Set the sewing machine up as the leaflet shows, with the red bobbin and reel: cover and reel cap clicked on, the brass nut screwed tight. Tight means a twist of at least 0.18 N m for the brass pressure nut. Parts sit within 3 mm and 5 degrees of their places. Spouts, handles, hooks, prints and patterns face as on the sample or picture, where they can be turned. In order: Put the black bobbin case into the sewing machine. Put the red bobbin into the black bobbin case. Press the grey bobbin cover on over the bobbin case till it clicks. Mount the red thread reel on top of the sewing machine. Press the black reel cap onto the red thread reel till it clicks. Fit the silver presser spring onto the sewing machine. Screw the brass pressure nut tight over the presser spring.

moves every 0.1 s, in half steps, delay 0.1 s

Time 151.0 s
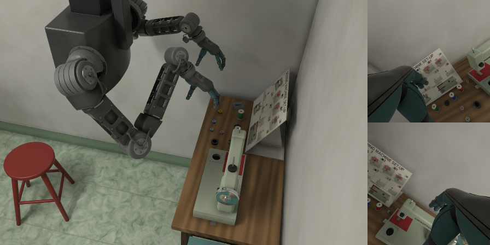C542 R520728536499600500597501476096t515488623i521606624m504606625r487607622e457733480 L531736610499600500403499524096t515512623i521394624m504394625r487393622e433715659

hold
R497504493
R495510482
R489522459
R483532436
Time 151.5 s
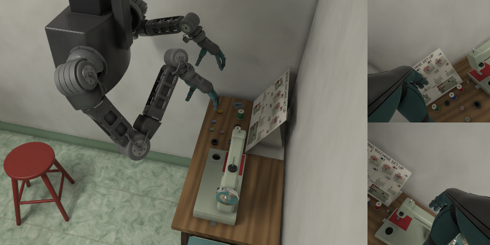C542 R519729534499600500597501476096t515488623i521606624m504606625r487607622e456733479 L531736610499600500403499524096t515512623i521394624m504394625r487393622e433715659

R476544414
R471550403
R471552401
R471550401e417498405
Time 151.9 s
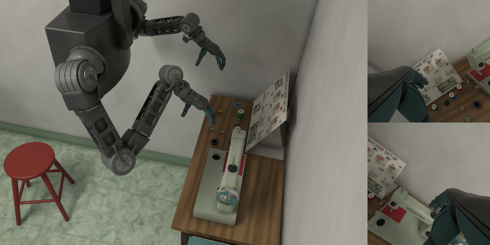C542 R514738517499600500597501476096t515488623i521606624m504606625r487607622e444737465 L531736610499600500403499524096t515512623i521394624m504394625r487393622e433715659

R476544411e424490415
R480538426e436486430
R479536431
R476542421
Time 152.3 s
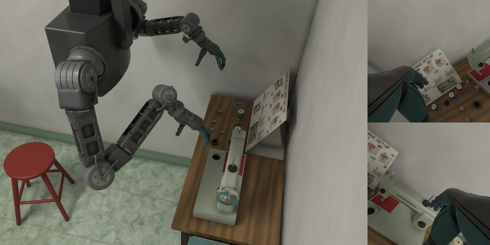C542 R509746500499600500597501476096t515488623i521606624m504606625r487607622e429735448 L531736610499600500403499524096t515512623i521394624m504394625r487393622e433715659

R474546406
R472550399
R473552397
R471554396e423426424
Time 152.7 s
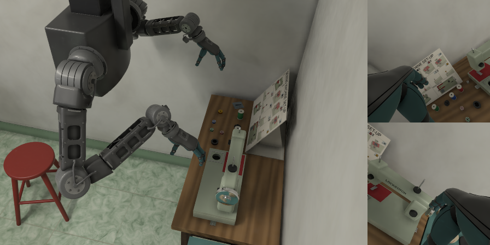C542 R504756481499600500597501476096t515488623i521606624m504606625r487607622e413728434 L531736610499600500403499524096t515512623i521394624m504394625r487393622e433715659

R473550400e435422432
R474544406500502500500e447424443
R480536426
R486526449
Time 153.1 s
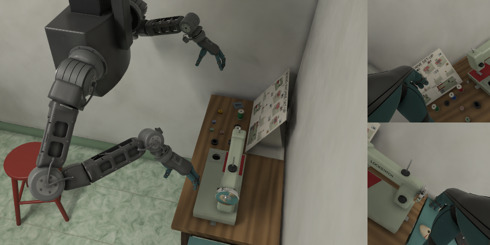C542 R499765462499600500597501476096t515488623i521606624m504606625r487607622e399713420 L531736610499600500403499524096t515512623i521394624m504394625r487393622e433715659

R493514474
hold
hold
hold
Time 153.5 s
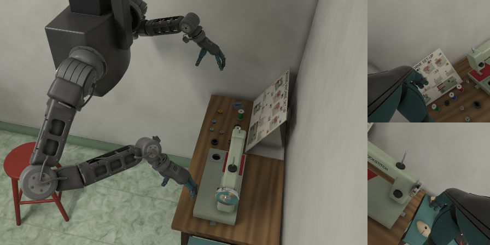C542 R497768457499600500597501476096t515488623i521606624m504606625r487607622e396708417 L531736610499600500403499524096t515512623i521394624m504394625r487393622e433715659

B500500499
B500500493
B500501483
B500502470
B500504457
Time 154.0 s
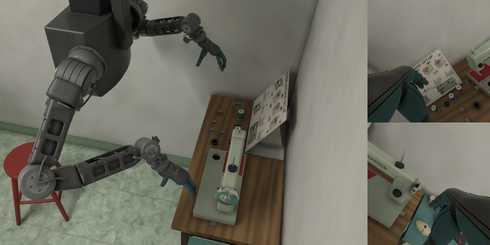C542 R496768456499600500596501474096t515488623i521606624m504606625r487607622e393708418 L532736608499600500403499526096t515512623i521394624m504394625r487393622e436715659

B500504446
B500505436
B499505429
R501500498 B499506422
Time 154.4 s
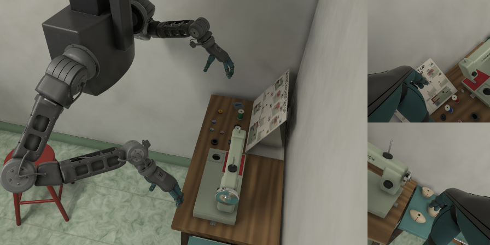C542 R483768448499600500592501461096t515488623i521606624m504606625r487607622e377708424 L541736594499600501408499539096t515512623i521394624m504394625r487393622e452715658

B499507418
B498507415
B497506415
B498506417
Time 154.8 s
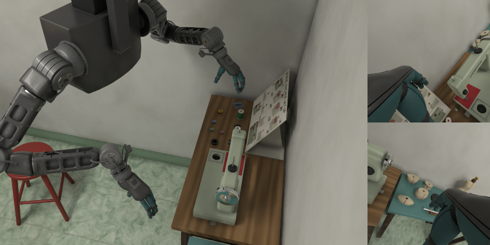C542 R464768440499600500583501443096t515488623i521606624m504606625r487607622e352708440 L549736572499600501417499556096t515512623i521394624m504394625r487393622e478715651

B498506420
B497505426
B497504433
B497503442
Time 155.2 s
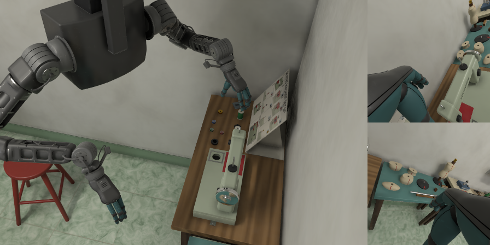C542 R440768436500600500567500426096t515488623i521606624m504606625r487607622e330708462 L552736546499600501432499574096t515512623i521394624m504394625r487393622e500715639

B498503451
B498502463
B499502475
B499501488
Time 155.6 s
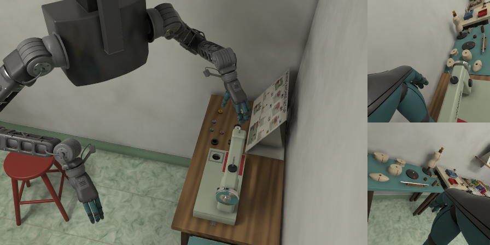C542 R421768437500600500554501416096t515488623i521606624m504606625r487607622e319708477 L550736526500600501446499584096t515512623i521394624m504394625r487393622e513715629

hold
hold
hold
hold
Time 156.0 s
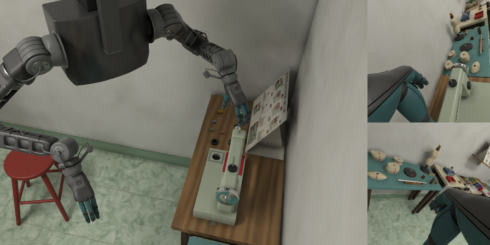C542 R419768438499600500552501415096t515488623i521606624m504606625r487607622e318708480 L550736524499600501447499585096t515512623i521394624m504394625r487393622e514715627

hold
Li499500500m500513500r500505501
Li496500500m500539491r500528499
Li495500500m501556468r501560478
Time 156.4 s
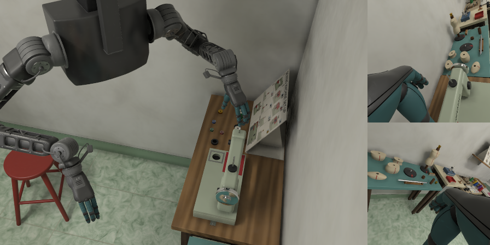C542 R419768438499600500552501415096t515488623i521606624m504606625r487607622e318708480 L550736524500600501447499585096t515512623i521394624m504397625r487394622e514715627

Li496500500m502544454r502557452
Lm502521461r505530452
Lm501505481r501506469
Lr500501489
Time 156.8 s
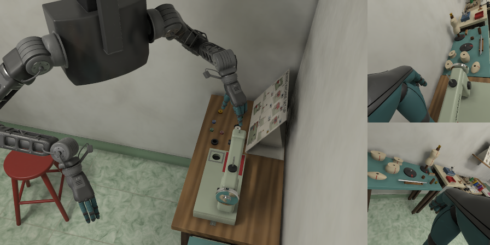C542 R419768438499600500552501415096t515488623i521606624m504606625r487607622e318708480 L550736524500600501447499585072t515512623i516395624m506456580r490460578e514715627

Lr500501495
L503502504500498500500t500491501i499514501m500500499r500500498
L512506510500494500500t500488501i499517499
L525516524500488500500t500487500i500514495
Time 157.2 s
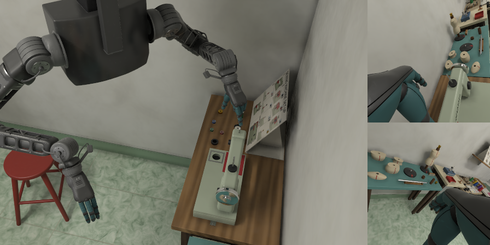C542 R419768438499600500552501415096t515488623i521606624m504606625r487607622e318708480 L550736524500600501447499585067t515510624i515399625m506457575r490460566e514715627

L542530541500478500500t500490496i501514483
L547546557500470500500t500489490i501511485
L541564568500464500500t501488484i500503493
L527574570500462500500t500493489i500501497
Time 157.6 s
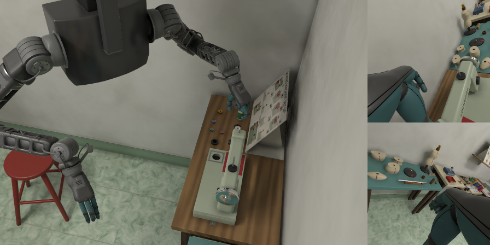C542 R419768438499600500552501415096t515488623i521606624m504606625r487607622e318708480 L557742532499600501436499577038t515493620i516422610m506457574r490460566e507716630

L512582569500460500500t500495492
L501578559500464498500t499496500i501505498m500500499r500500499
L492568548502470498500t500498498i500501500m500499500r501500500
L489562541502476498500i500499500m500500501r500500501
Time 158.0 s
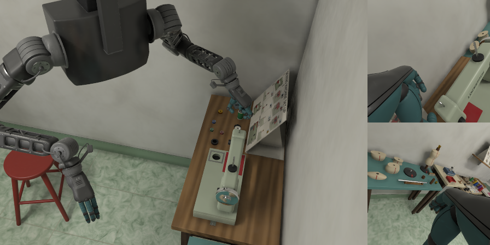C542 R419768438499600500552501415096t515488623i521606624m504606625r487607622e318708480 L560757545499600500418499557028t516484608i516424607m506457574r490460566e489719632

L485568543500472500500m500500501r500500501
L479582551500468500500e428500493
L473594554500462500500e444488504
L474600558500460500500e464480513
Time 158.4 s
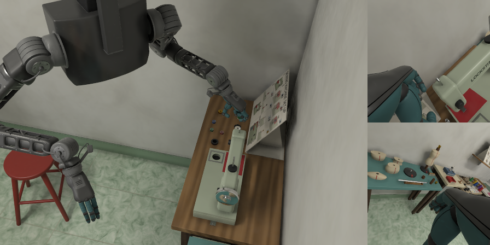C542 R419768438499600500552501415096t515488623i521606624m504606625r487607622e318708480 L557771554499600500408499540028t516483607i516423607m506456575r490460566e474720631

L474600558500460500500e475482511
L471602554500460500500e480490504
L469602552500460500500e487498498
L468602550500458500500e495504495
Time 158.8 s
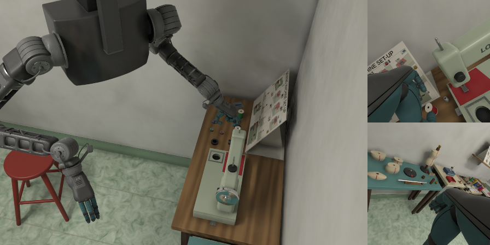C542 R419768438499600500552501415096t515488623i521606624m504606625r487607622e318708480 L553788564499600500401499517028t516483607i516423607m506456575r490460566e468717633

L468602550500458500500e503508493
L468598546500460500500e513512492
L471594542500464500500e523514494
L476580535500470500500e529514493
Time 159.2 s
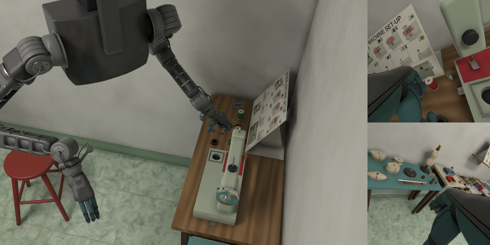C542 R419768438499600500552501415096t515488623i521606624m504606625r487607622e318708480 L545811576500600500401500485028t516483607i516423607m506456575r490460566e468718631

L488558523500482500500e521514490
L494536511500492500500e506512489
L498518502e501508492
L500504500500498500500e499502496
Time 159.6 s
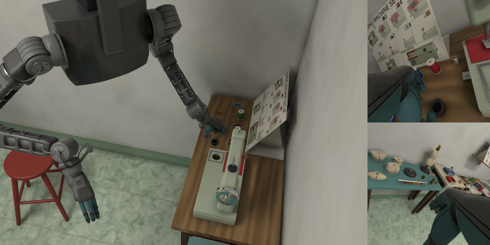C542 R419768438499600500552501415096t515488623i521606624m504606625r487607622e318708480 L542824581500600500404500472028t516483607i516423607m506456575r490460566e472721629

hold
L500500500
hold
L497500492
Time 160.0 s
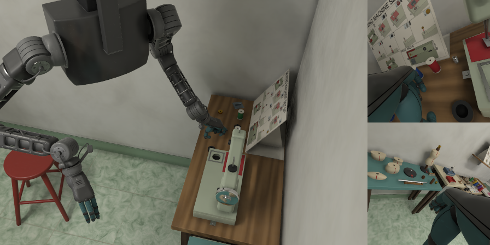C542 R419768438499600500552501415096t515488623i521606624m504606625r487607622e318708480 L542825581500600500404500471028t516483607i516423607m506456575r490460566e472721629

L495498483
L491500471
L487502464e508510490
L486502458e523510494
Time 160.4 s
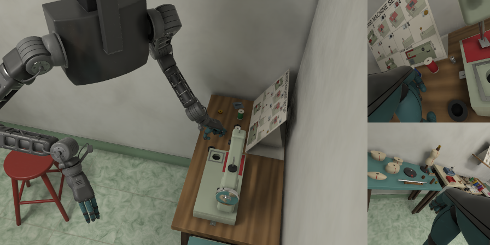C542 R419768438499600500552501415096t515488623i521606624m504606625r487607622e318708480 L541825578500600500404500471028t516483607i516423607m506456575r490460566e471722627

L489500459e521510492
L489500463e508512488
L490500469
L495500483
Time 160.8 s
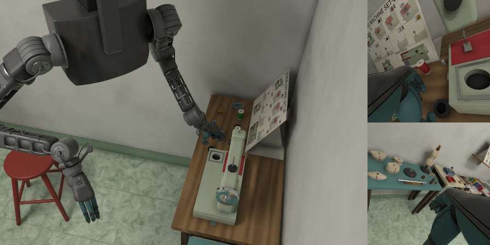C542 R419768438499600500552501415096t515488623i521606624m504606625r487607622e318708480 L539825570500600500404500471028t516483607i516423607m506456575r490460566e474724625

L499500492
hold
hold
hold
L500508500
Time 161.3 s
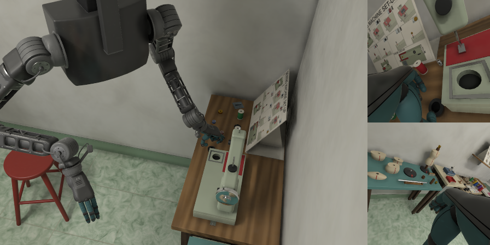C542 R419768438499600500552501415096t515488623i521606624m504606625r487607622e318708480 L538825568500600500404500471028t516483607i516423607m506456575r490460566e474725624

L498516500
L498526500
L498532502
L500528502
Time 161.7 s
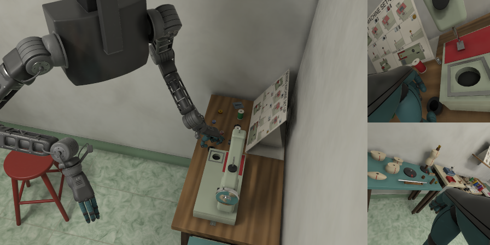C542 R419768438499600500552501415096t515488623i521606624m504606625r487607622e318708480 L538828568500600500404500471028t516483607i516423607m506456575r490460566e474726623

L502522500t501495500i501505500
L502514500
L500508500i500505500
Lt500498500i500505500
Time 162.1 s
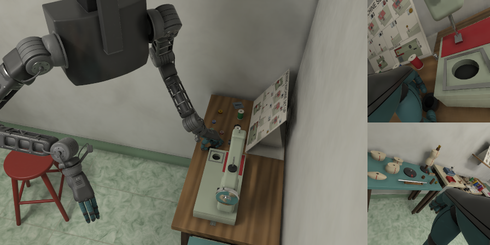C542 R419768438499600500552501415096t515488623i521606624m504606625r487607622e318708480 L538833568500600500404500471023t517479607i517427607m506456575r490460566e475728620

L500502500i500505500
Lt500499500i500502500
Lt500500499m500500499r500500499
Lt500498499i501503499m500500497r500500497
hold
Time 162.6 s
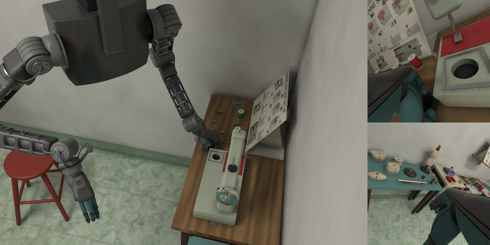C542 R419768438499600500552501415096t515488623i521606624m504606625r487607622e318708480 L538833568500600500404500471020t517478606i517430608m506456574r490460566e475728620

Lt500497500i501505499m500500497r500500497
Lt500497499m500500497r500500497
Lm500500497
L500496500r500499498
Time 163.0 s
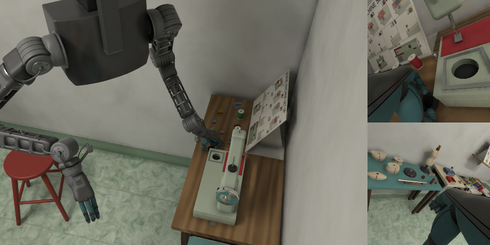C542 R419768438499600500552501415096t515488623i521606624m504606625r487607622e318708480 L538833568500600500404500471019t517478606i517430608m506456570r490460562e475728620

L500484500
L496466503500494500500e495486517
L493442507500486500500t500497499i501506498m500500498r500500499e501478528
L489428508500476500500e499476531
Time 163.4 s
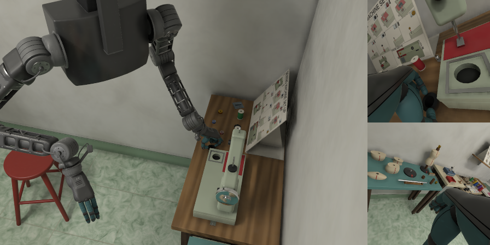C542 R419768438499600500552501415096t515488623i521606624m504606625r487607622e318708480 L537828568500600500405500468019t517477607i517431608m506456568r490459560e474727622

L489426504500470500500t500495498i501507497m500500497r500499498e487484519
L491438496500472500500t500493498i501509497r500499498e487496504
L495456485500476500500e503504495
L504476475500480500500m500499498r500499498e518514487
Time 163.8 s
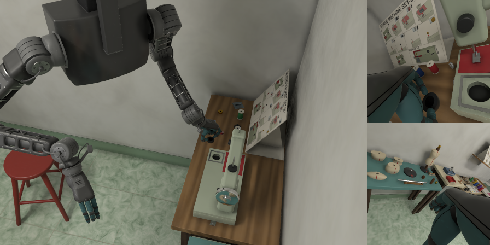C542 R419768438499600500552501415096t515488623i521606624m504606625r487607622e318708480 L535815568500600500413500451019t517477607i517431608m506456565r490458558e472724626

L508488466500484500500
L512498453500484500500e521532460
L517504436500478500500e534540443
L525506424500474500500e539546424
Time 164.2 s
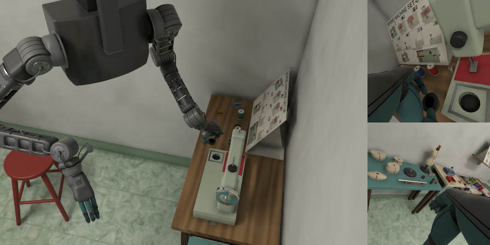C542 R419768438499600500552501415096t515488623i521606624m504606625r487607622e318708480 L537813561500600500419500441019t517477607i517431608m506455564r490457556e475728621

L527510422498474500500e543544421
L517514438498478500500e541532436
L513516461500486500500
L507512482
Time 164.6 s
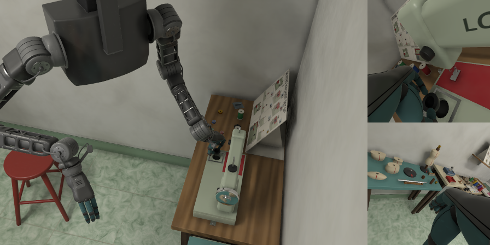C542 R419768438499600500552501415096t515488623i521606624m504606625r487607622e318708480 L541815547501600499430500428019t517477607i517431608m506455564r490457556e484736607

hold
hold
hold
hold
L498506500502498498500
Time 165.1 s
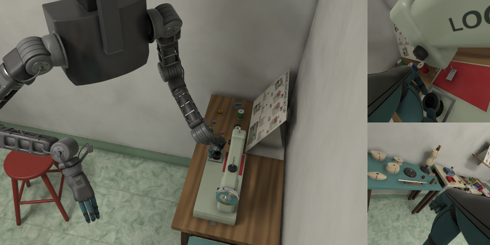C542 R419768438499600500552501415096t515488623i521606624m504606625r487607622e318708480 L542816546501600499431500427019t517477607i517431608m506455564r490457556e485737604

L496514501504498497500
L496518501
L500518500
L500518502
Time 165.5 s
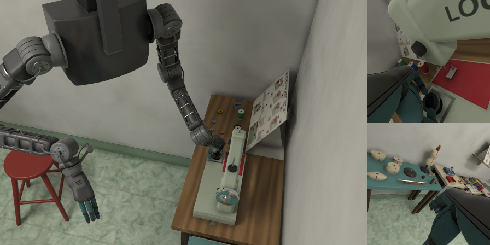C542 R419768438499600500552501415096t515488623i521606624m504606625r487607622e318708480 L541818546502600501432502427019t517477607i517431608m506455564r490457556e485738602

L500518500
L500516500
L500512500
L500506500
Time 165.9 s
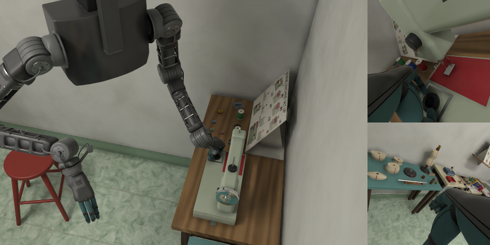C542 R419768438499600500552501415096t515488623i521606624m504606625r487607622e318708480 L541822546502600501432502427019t517477607i517431608m506455564r490457556e485738601

hold
hold
Lt500496499i501505498
Lt501500500i500501500
Lt500502500i500498500
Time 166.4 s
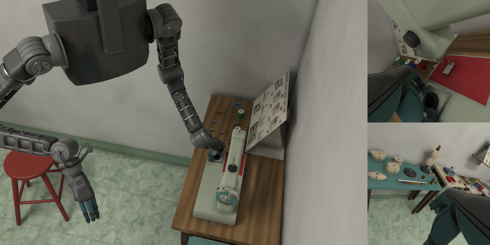C542 R419768438499600500552501415096t515488623i521606624m504606625r487607622e318708480 L541823546502600501432502427019t517477607i517431608m506455564r490457556e485738601

Lt499505500i499495500
Lt497507500i499492499m500501503r500501502
Lt497506500i499495499m500501506r500501505
Lm500501507r500501505
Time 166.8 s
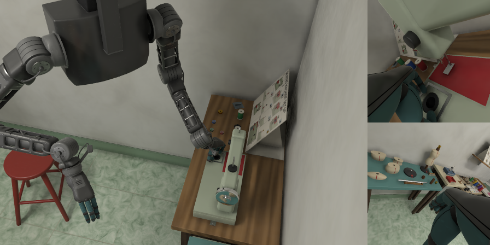C542 R419768438499600500552501415096t515488623i521606624m504606625r487607622e318708480 L541823546502600501432502427027t515482607i516425608m506456565r490458558e485738601

Lt501503500m500500506r500501505
Lt501502500m500500505r500502505
Lt501498500i500503500m500500502
Lt502495499i501506499m500500498r500500499
